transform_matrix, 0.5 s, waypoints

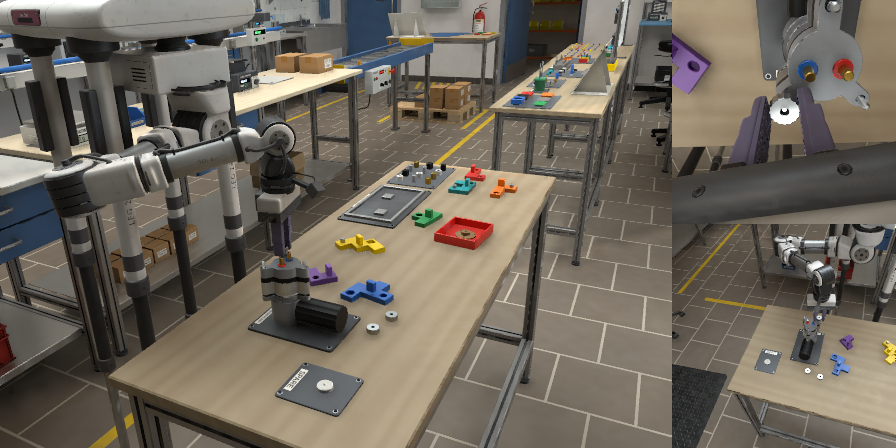R 545 -66 146, -1 -1 -100, 40 -92 0, 24. Base. Camera 1315 -788 628, -60 70 -39, 76 64 -4
matrix: 0.916 0.401 -0.006 0.545 0.401 -0.916 -0.008 -0.066 -0.009 0.005 -1.000 0.146; gripper: 0.024
base: 0.000 0.000 0.000

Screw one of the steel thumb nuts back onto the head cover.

matrix: 0.767 -0.641 -0.009 0.545 -0.641 -0.767 -0.005 -0.066 -0.004 0.010 -1.000 0.146; gripper: 0.020
